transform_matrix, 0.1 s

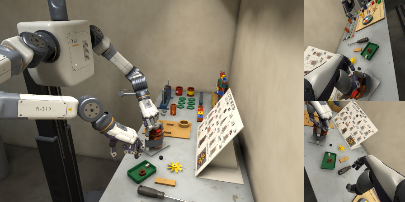R 440 -304 195, -2 -2 -100, 87 50 -3, 54, tips 15 12 124, 24 82 126, 6 81 126, -10 40 66, -21 39 59. L 439 -14 132, 5 4 -100, -60 80 0, 5, tips 18 -33 107, 18 -62 108, 7 -44 73, -10 -41 64, -21 -39 57. Base. Camera 668 -846 644, -22 89 -39, 97 24 -1
right matrix: -0.498 0.867 -0.020 0.440 0.867 0.498 -0.025 -0.304 -0.012 -0.029 -0.999 0.195; gripper: 0.054; thumb: 0.015 0.012 0.124; index: 0.024 0.082 0.126; middle: 0.006 0.081 0.126; ring: -0.010 0.040 0.066; little: -0.021 0.039 0.059
left matrix: -0.799 -0.599 0.051 0.439 -0.598 0.801 0.040 -0.014 -0.065 0.002 -0.998 0.132; gripper: 0.005; thumb: 0.018 -0.033 0.107; index: 0.018 -0.062 0.108; middle: 0.007 -0.044 0.073; ring: -0.010 -0.041 0.064; little: -0.021 -0.039 0.057
base: 0.000 0.000 0.000

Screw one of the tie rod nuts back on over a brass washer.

right matrix: -0.499 0.867 -0.020 0.441 0.867 0.498 -0.024 -0.305 -0.011 -0.030 -0.999 0.195; thumb: 0.015 0.013 0.124; middle: 0.006 0.082 0.126
left matrix: -0.426 -0.904 0.031 0.440 -0.902 0.427 0.066 -0.014 -0.073 0.000 -0.997 0.133; index: 0.018 -0.061 0.108; middle: 0.006 -0.044 0.074; ring: -0.010 -0.041 0.065; little: -0.021 -0.039 0.059
